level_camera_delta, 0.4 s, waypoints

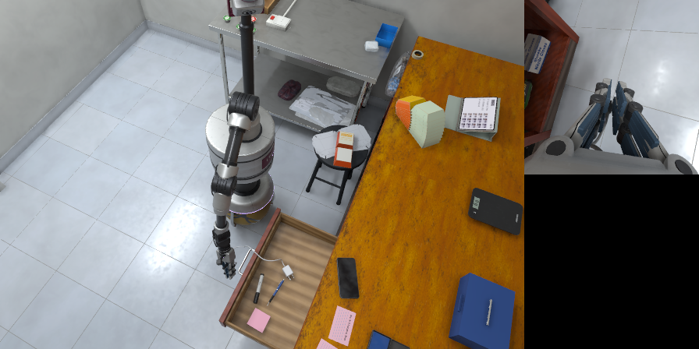R -162 1909 541, 14 82 -55, -85 39 36, 10. Camera 2299, 0 85 52, 100 0 0

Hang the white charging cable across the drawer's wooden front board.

R502509512503500500490
